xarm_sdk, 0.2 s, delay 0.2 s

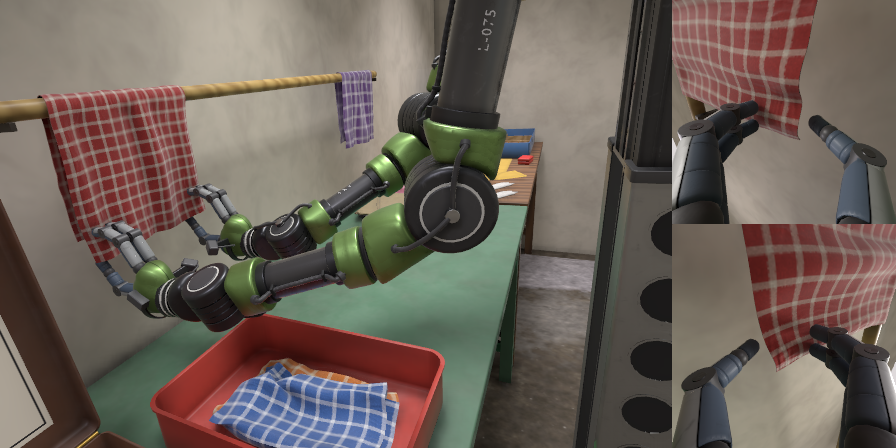R 673 121 300, 86 -2 50, -50 1 86, 55, tips 0 -37 146, 12 36 147, -12 36 146. L 672 327 293, 87 -2 50, 50 -1 -87, 55, tips 0 36 145, 12 -36 147, -12 -36 147. Base. Camera 39 716 521, 44 -84 -33, -90 -43 -10
right.set_servo_cartesian([672.6, 120.8, 300.4, 59.8, 0.0, 88.7])
right.set_gripper_position(373)
right.move_thumb(0.0, -36.5, 145.6)
right.move_index(11.5, 36.2, 146.9)
right.move_middle(-11.5, 35.7, 146.5)
left.set_servo_cartesian([672.4, 326.7, 293.3, -60.1, -0.2, -91.3])
left.set_gripper_position(372)
left.move_thumb(0.0, 36.5, 145.5)
left.move_index(11.5, -35.9, 146.5)
left.move_middle(-11.5, -35.7, 146.7)
base.move(0.0, 0.0, 0.0)

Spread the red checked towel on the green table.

right.set_servo_cartesian([672.5, 120.8, 300.3, 59.8, 0.0, 88.7])
right.set_gripper_position(274)
right.move_thumb(0.0, -28.6, 145.6)
right.move_index(11.5, 28.5, 146.9)
right.move_middle(-11.5, 28.0, 146.5)
left.set_gripper_position(272)
left.move_thumb(0.0, 28.6, 145.5)
left.move_index(11.5, -28.1, 146.5)
left.move_middle(-11.5, -28.0, 146.7)
base.move(0.1, -0.1, 0.0)
